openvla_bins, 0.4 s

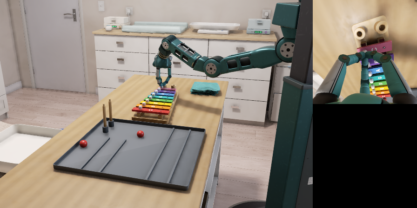R 29 -112 1717, -1 93 36, 50 32 -80, 0, tips 0 -7 152, 7 4 152, -7 4 152. Base. Camera 1366, 0 -93 -35

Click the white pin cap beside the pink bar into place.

128 135 130 128 128 128 1 128 130 128 126 127 127 130 127 127 128 128 128
